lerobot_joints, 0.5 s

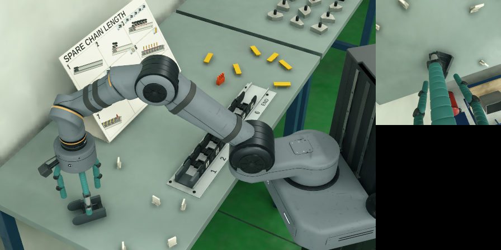R joints 4 17 42 83 -17 64 75, 621 -158 63, 0 0 -100, -92 39 0, 92. Torso joints 716. Base. Camera 639 940 1272, -20 -72 -67, -96 27 0
{"j1.pos": 3.5, "j2.pos": 16.8, "j3.pos": 42.2, "j4.pos": 82.7, "j5.pos": -17.2, "j6.pos": 64.5, "j7.pos": 75.0, "grip.pos": 72, "t1.pos": 716.2, "forward.pos": 0.0, "left.pos": 0.0, "turn_left.pos": 0.0}

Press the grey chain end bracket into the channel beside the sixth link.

{"j1.pos": 2.7, "j2.pos": 18.3, "j3.pos": 45.3, "j4.pos": 85.2, "j5.pos": -14.9, "j6.pos": 57.1, "j7.pos": 76.9, "grip.pos": 72, "t1.pos": 716.3, "forward.pos": -0.1, "left.pos": -0.1, "turn_left.pos": 0.0}
